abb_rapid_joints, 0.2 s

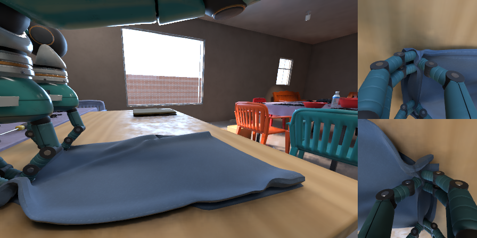R joints 129 4 -84 74 98 -80 -12, 372 224 25, -1 2 -100, -31 95 2, 0, tips 0 -1 144, 12 14 146, -12 15 145. L joints 125 81 -104 110 -81 71 -19, 493 270 26, -1 3 -100, 31 -95 -3, 0, tips 0 8 144, 12 -10 146, -12 -7 145. Torso joints 355. Base. Head -3 11. Camera 185 -5 151, 98 -5 -20, -5 -100 0
T_ROB_R: MoveAbsJ [129.1,4.0,-84.3,73.8,98.1,-79.7,-11.5], vmax, fine, tool0;
T_ROB_R: g_MoveTo 0.0;
T_ROB_R: Set_thumb [0.0,-1.1,143.6];
T_ROB_R: Set_index [11.5,14.4,146.1];
T_ROB_R: Set_middle [-11.5,14.6,145.4];
T_ROB_L: MoveAbsJ [125.4,80.6,-104.0,110.4,-80.6,71.4,-19.4], vmax, fine, tool0;
T_ROB_L: g_MoveTo 0.0;
T_ROB_L: Set_thumb [0.0,8.1,143.6];
T_ROB_L: Set_index [11.5,-9.9,146.3];
T_ROB_L: Set_middle [-11.5,-7.0,144.7];
Set_torso [355.3];
Set_base [0.0,0.0,0.0];
Set_head [-2.9,11.5];

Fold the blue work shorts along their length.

T_ROB_R: MoveAbsJ [129.8,5.5,-83.5,75.4,98.7,-80.6,-11.3], vmax, fine, tool0;
T_ROB_R: Set_thumb [0.0,19.0,130.8];
T_ROB_R: Set_index [11.5,-4.0,138.2];
T_ROB_R: Set_middle [-11.5,-2.8,138.3];
T_ROB_L: MoveAbsJ [126.5,80.1,-103.1,110.0,-79.6,72.8,-19.1], vmax, fine, tool0;
T_ROB_L: Set_thumb [0.0,-12.8,132.3];
T_ROB_L: Set_index [11.5,8.6,136.5];
T_ROB_L: Set_middle [-11.5,8.9,136.8];
